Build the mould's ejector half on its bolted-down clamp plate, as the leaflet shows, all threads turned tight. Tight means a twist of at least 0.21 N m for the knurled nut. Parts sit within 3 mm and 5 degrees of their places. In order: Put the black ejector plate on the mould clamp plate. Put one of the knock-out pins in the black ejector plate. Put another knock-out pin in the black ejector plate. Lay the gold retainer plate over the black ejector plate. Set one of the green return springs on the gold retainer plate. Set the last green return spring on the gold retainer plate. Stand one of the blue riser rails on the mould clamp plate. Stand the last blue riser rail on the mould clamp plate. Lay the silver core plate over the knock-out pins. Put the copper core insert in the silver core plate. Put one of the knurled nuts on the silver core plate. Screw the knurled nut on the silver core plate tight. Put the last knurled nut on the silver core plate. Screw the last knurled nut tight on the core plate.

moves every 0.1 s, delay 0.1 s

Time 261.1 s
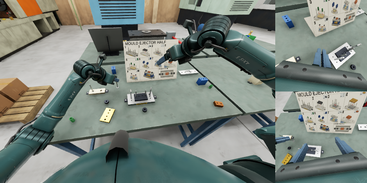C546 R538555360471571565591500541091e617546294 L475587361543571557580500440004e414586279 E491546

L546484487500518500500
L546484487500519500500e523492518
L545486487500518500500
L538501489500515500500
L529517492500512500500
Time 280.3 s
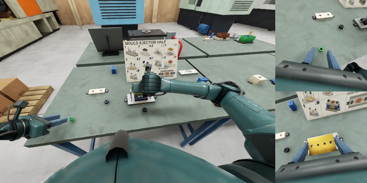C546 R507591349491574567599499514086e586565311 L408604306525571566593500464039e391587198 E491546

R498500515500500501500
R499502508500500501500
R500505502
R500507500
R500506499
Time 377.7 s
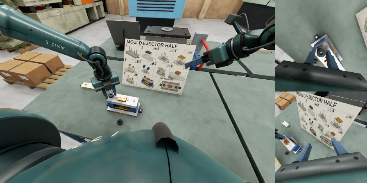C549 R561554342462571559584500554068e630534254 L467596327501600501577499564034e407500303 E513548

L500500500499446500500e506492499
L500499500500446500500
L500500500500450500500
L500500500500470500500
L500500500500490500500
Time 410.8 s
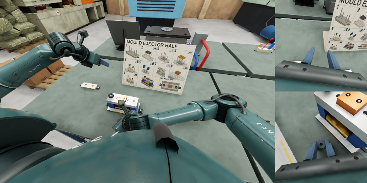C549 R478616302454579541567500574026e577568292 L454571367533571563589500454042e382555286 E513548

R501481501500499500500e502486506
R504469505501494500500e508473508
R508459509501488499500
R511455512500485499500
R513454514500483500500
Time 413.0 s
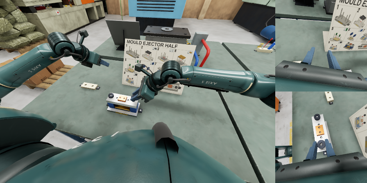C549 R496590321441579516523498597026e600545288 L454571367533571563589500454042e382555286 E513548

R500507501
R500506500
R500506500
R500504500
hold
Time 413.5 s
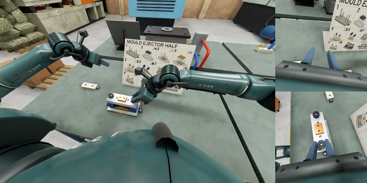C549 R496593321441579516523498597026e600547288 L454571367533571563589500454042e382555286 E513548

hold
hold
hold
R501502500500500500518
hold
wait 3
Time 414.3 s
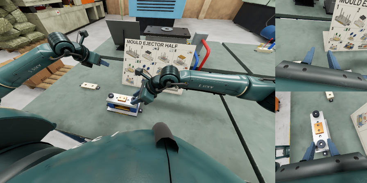C549 R496594321441579515523498597044e600547288 L454571367533571563589500454042e382555286 E513548

hold
R500500500499500497500
R500500500498501493500
R500500500497501489500
R500500500497500486500
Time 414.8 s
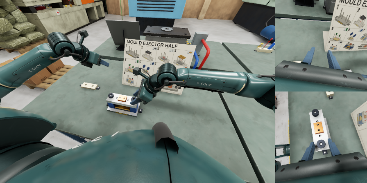C549 R496594321449585514523498597044e596544291 L454571367533571563589500454042e382555286 E513548

R501500500496500485500
R501500500496500484500
R501499499496500484500
R501499499496500484500
R501499500496500484500
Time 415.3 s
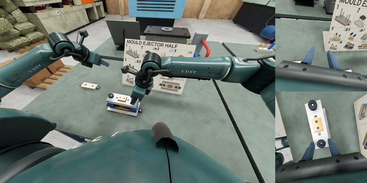C549 R497593321477597507523498597044e582535297 L454571367533571563589500454042e382555286 E513548

R501498500496500483500
R501498500496500485500
R500499500497500489500
R500500500499500493500
R500500500500500497500
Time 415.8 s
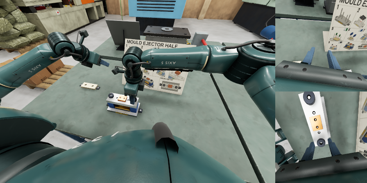C549 R497592321501600501524498597044e569529300 L454571367533571563589500454042e382555286 E513548

hold
hold
R500500500
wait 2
R500505500500500500493
R500509499500500499460
R500507499500500499460
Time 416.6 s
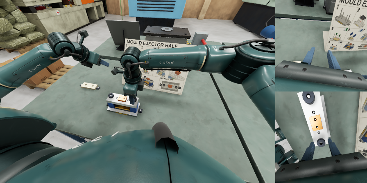C549 R497594321502600501524498597040e568530300 L454571367533571563589500454042e382555286 E513548

R500503500500500500464
hold
R500500500500504500490
R500500500500523500500e498496500
R500500500500544500500
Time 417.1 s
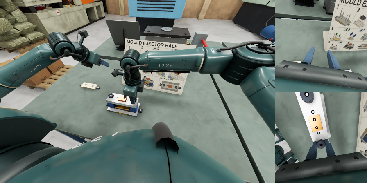C549 R497595321503600502531498595026e568530300 L454571367533571563589500454042e382555286 E513548

R500500499500552500500
R500500499501554500500
R500500499501554500500
R500500499501554500500
R500500499500554499500
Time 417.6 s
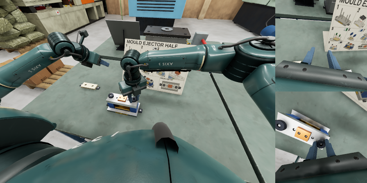C549 R497595321502600501597498526026e568528300 L454571367533571563589500454042e382555286 E513548

R500500499500554499500
R500500499501554499500
R500500499500554499500
R500500499500554499500e497491499
R500500499500554499500
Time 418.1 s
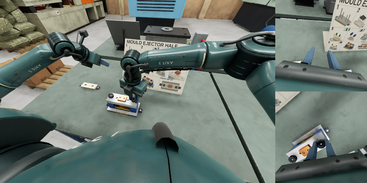C549 R498595321502600502572500430026e567524299 L454571367533571563589500454042e382554286 E513548

R500500499500555499500
R500500499500547499510
R500500499500510500508 L500500500
R500500499500470500500
R500500501500452500500
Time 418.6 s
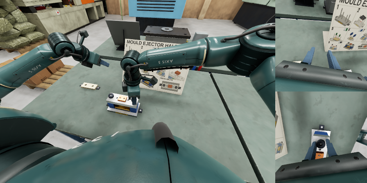C549 R497595321502600502523501403034e567523299 L454571367533571563589500454042e382555286 E513548

R500500501500449500500
R500500500499449500500
R500500500499449500500
R500500501500449500500
R500500501500449500500
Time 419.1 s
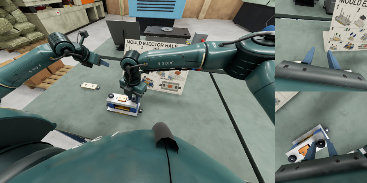C549 R497595321502600501593498464034e567527300 L454571367533571563589500454042e382555286 E513548

R500500500500449500500
R500500500500450500500
R500500500499449500500
R500500500499449500500
R500500500499449501500
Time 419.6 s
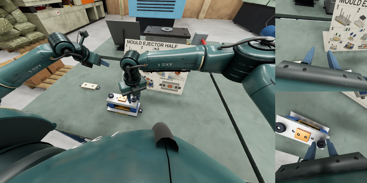C549 R497595321503600501582497557034e568529300 L454571367533571563589500454042e382555286 E513548

R500500500500449501500
R500500500500449500500
R500500500499449500500
R500500500499449500500
R500500500500449500500
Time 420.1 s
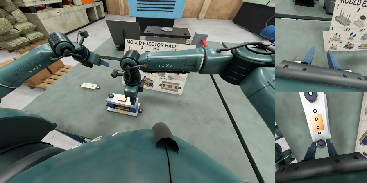C549 R497595321502600501499499600034e568531300 L454571367533571563589500454042e382555286 E513548

R500500500500449500500
R500500500499449500500
R500500500499449500500
R500500500499449501500
R500500500499449500500
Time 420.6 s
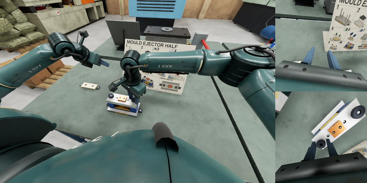C549 R497595321502600501416501555034e569533300 L454571367533571563589500454042e382555286 E513548

R500500500500449500500
R500500500500449500500
R500500500499449500500
R500500500499449500500
R500500500500449500500
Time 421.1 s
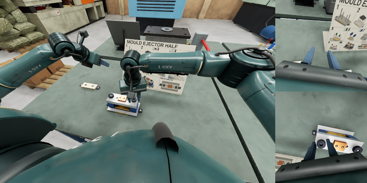C549 R497595321503600501408503462034e569534300 L454571367533571563589500454042e382555286 E513548

R500500500500449500500
R500500500499452500500
R500500500499470500500
hold
hold
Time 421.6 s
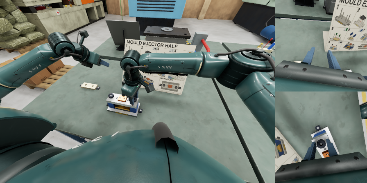C549 R497595321503600501459502409034e569535300 L454571367533571563589500454042e382555286 E513548

hold
R500500500501523500483e499495500
R500500500501546500500
R500500500500554500500
R500500500500555500500
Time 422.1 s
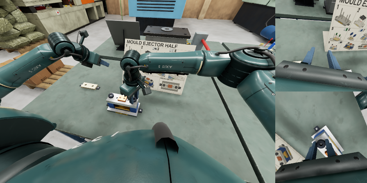C549 R497595321503600501423503436027e569533300 L454571367533571563589500454042e382555286 E513548

R500500500501555500500
R500500500501554500500
R500500500501555500500
R500500500501555500500
R500500500501555500500
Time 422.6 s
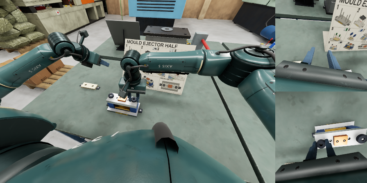C549 R497595321502600501406501534027e569532300 L454571367533571563589500454042e382555286 E513548

R500500500500554500500
R500500500500554500500
R500500500501555499500
R500500500501555499500
R500500500501554500500
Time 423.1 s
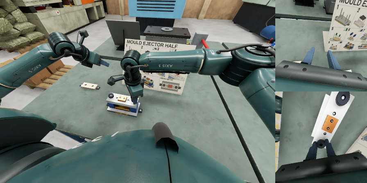C549 R497595321502600501483499598027e568531300 L454571367533571563589500454042e382555286 E513548

R500500500501554500500e500492499
R500500500501555499500
R500500500501555499500
R500499500501555500500
R500499499501555500500
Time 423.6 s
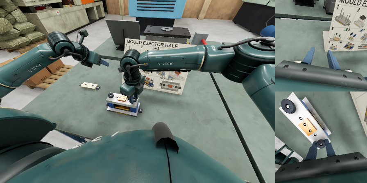C549 R497595321502600501576498565027e568528300 L454571367533571563589500454042e382555286 E513548

R500499499501555499500
R500499499501554499500
R500499499500554499500
R500499499500555499500
R500499499500547499510
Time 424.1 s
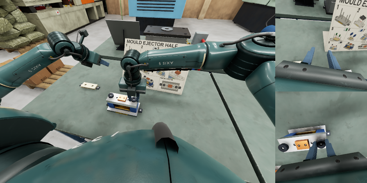C549 R497595321502600501594499467027e568525299 L454571367533571563589500454042e382555286 E513548

R500499499500508499507
R500499499500467499500
R500500500499449500500
R500501501499446500500
R501501501500446500500
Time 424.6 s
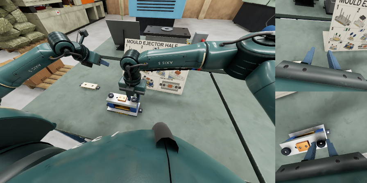C549 R497594321502600501600498493034e568527300 L454571367533571563589500454042e382555286 E513548

R500500500500445500500
R500499500499445500500
R500500500499446500500
R500500500499446501500
R500500500499445501500
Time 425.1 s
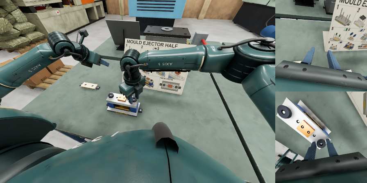C549 R497595321502600501556498583034e568530300 L454571367533571563589500454042e382555286 E513548

R500500500500445500500
R500500500500446500500
R500500500499445500500
R500500500499445500500e500500500
R500500500500446501500
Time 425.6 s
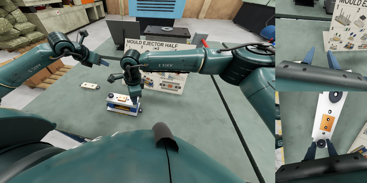C549 R498595321503600501456500590034e568531300 L454571367533571563589500454042e382554286 E513548

R500500500500446501500
R500500500499446500500
R500500500499446500500
R500500500500445500500
R500500500500445500500
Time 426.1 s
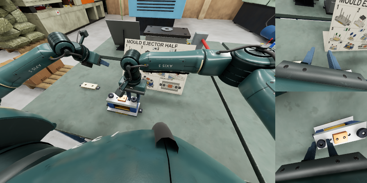C549 R497595321502600501400502508034e569533300 L454571367533571563589500454042e382555286 E513548

R500500500499445500500
R500500500499445500500
R500500500500445500500
R500500500500449500500
R500500500500469500500
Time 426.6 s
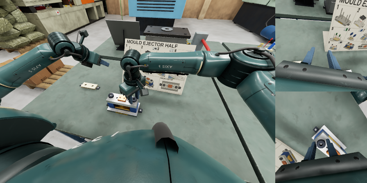C549 R497595321502600502443503418034e569534300 L454571367533571563589500454042e382555286 E513548

R500500501500490500500
hold
R500500500500500500500
R500500499500504500483
R500500500500523500500
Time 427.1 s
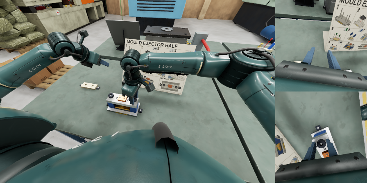C549 R497595321502600502458502409034e569534300 L454571367533571563589500454042e382555286 E513548

R500500500500544500500
R500500500501553500500
R500500500501554500500e499494500
R500500500500555500500
R500500500500555500500
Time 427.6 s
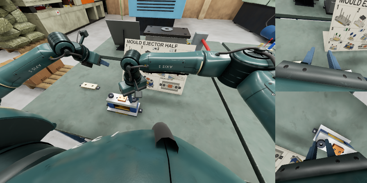C549 R497595321502600501404502472027e569533300 L454571367533571563589500453042e382555286 E513548

R500500500501555499500
R500500500501555499500
R500500500501555500500
R500500500500554500500
R500500500500554500500
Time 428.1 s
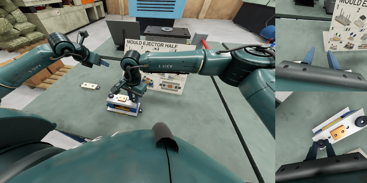C549 R497595321502600501428500570027e569532300 L454571367533571563589500454042e382555286 E513548

R500500500501555499500
R500500500501555499500
R500500500501555500500
R500500500501554500500
R500500500501554500500
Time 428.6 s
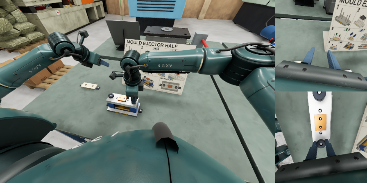C549 R497595321502600501524498597027e568531300 L454571367533571563589500454042e382555286 E513548

R500500500501555500500
R500500500501555499500e499491499
R500500499501555499500
R500500499501555499500
R500500499500555499500
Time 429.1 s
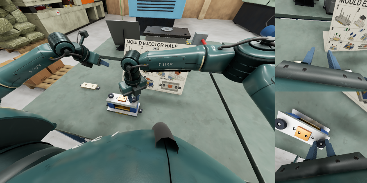C549 R497595321502600502596498528027e568528300 L454571367533571563589500454042e382555286 E513548

R500500499500554499500
R500499499500554499500
R500499499500547499510
R500499499500509499507
R500499500500467499500
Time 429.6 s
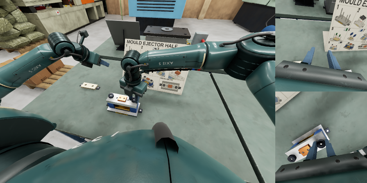C549 R497595321502600501582499442034e567526299 L454571367533571563589500454042e382555286 E513548

R500500501499449500500
R500501500499445500500
R501500500500445500500
R500500500500445500500
R500500500499445500500
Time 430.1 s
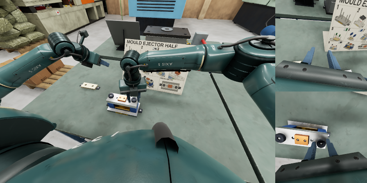C549 R498595321502600502594497534034e568529300 L454571367533571563589500454042e382555286 E513548

R500500500499446500500
R500500501499446501500
R500500501500445501500
R500500500500445500500
R500500499499446500500
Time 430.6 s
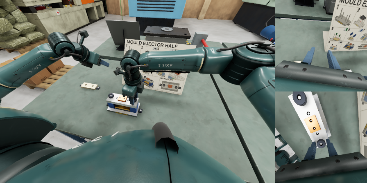C549 R497595321502600502518498598034e568531300 L454571367533571563589500454042e382555286 E513548

R500500500499445500500
R500500501500445500500
R500500500500445500500
R500500500499445500500
R500500500499446500500
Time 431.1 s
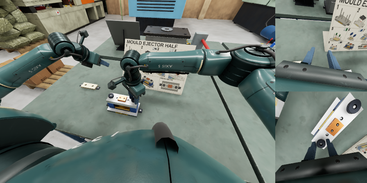C549 R497595321503600502424501564034e569533300 L454571367533571563589500454042e382555286 E513548

R500500500499446500500
R500500500499445500500
R500500500499445500500
R500500500500445501500
R500500500500446501500
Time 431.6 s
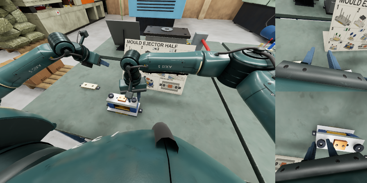C549 R497595321503600501406503466034e569534300 L454571367533571563589500454042e382555286 E513548

R500500500500445500500
R500500500499449500500
R500500500499469500500
R500500500500490500500
hold
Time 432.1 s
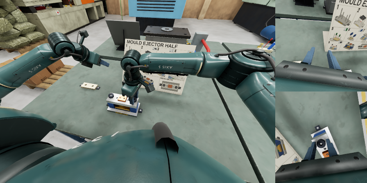C549 R497595321502600501458502409034e569535300 L454571367533571563589500454042e382555286 E513548

hold
R500500500500523500483
R500500500500546500500e499495500
R500500500501554499500
R500500500501555499500
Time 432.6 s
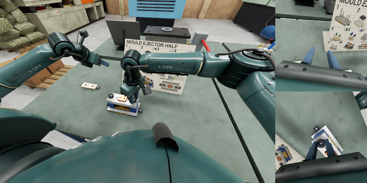C549 R497595321502600501423502436027e569533300 L454571367533571563589500454042e382555286 E513548

R500500500500554500500
R500500500500555500500
R500500500501555499500
R500500500501554500500
R500500500501555500500
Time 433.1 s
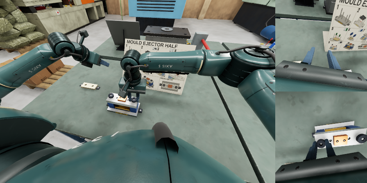C549 R497595321502600501406502534027e569533300 L454571367533571563589500454042e382555286 E513548

R500500500500555499500
R500500500501555500500
R500500500501555500500
R500500500501555500500
R500500500501554499500
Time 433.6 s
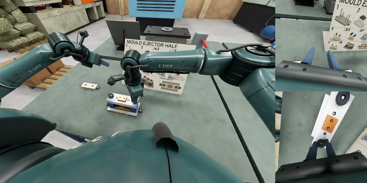C549 R497595321502600501482499598027e569531300 L454571367533571563589500454042e382555286 E513548

R500500500501555499500
R500500500501555500500
R500500500501555500500e500492499
R500500500501555499500
R500500500501554499500
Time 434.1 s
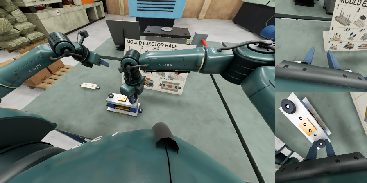C549 R497595321502600501577498564027e568528300 L454571367533571563589500454042e382555286 E513548

R500500500501554499500
R500500500501555499500
R500500500501554499500
R500500500500554499500
R500500500500547499510
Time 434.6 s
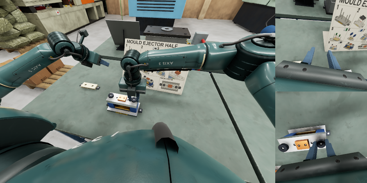C549 R497595321502600502594499467027e568526299 L454571367533571563589500454042e382555286 E513548

R500499500500508499507
R500499500500468500500
R500500500499449500500
R501501500499446500500
R500500500499445500500
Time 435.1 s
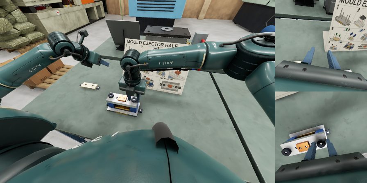C549 R497595321502600501600498493034e568527300 L454571367533571563589500454042e382555286 E513548

R500500500500445500500
R500500500500445500500
R500500500499446500500
R500500500499446501500
R500500500499445501500
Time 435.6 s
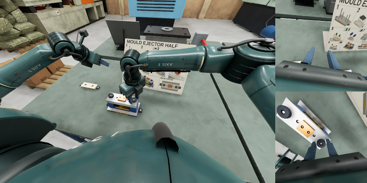C549 R497595321503600501556497583034e568530300 L454571367533571563589500454042e382555286 E513548

R500500500500445500500
R500500500500446500500
R500500500499445500500
R500500500499446500500
R499500500500446500500
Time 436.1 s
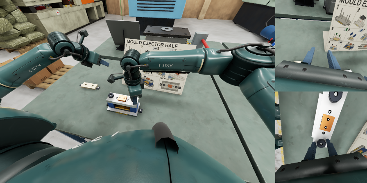C549 R498595321502600501456500590034e568532300 L454571367533571563589500454042e382555286 E513548

R500500500500446500500
R500500500499445500500e500499500
R500500500499445500500
R500500500499445500500
R500500500499446500500
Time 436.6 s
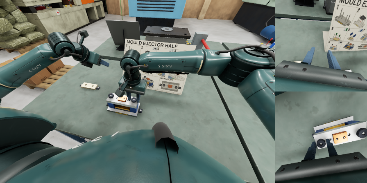C549 R497595321502600502400502508034e568533300 L454571367533571563589500454042e382555286 E513548

R500500500499445500500
R500500500500446500500
R500500500500446501500
R500500500499449500500
R500500500500468500500
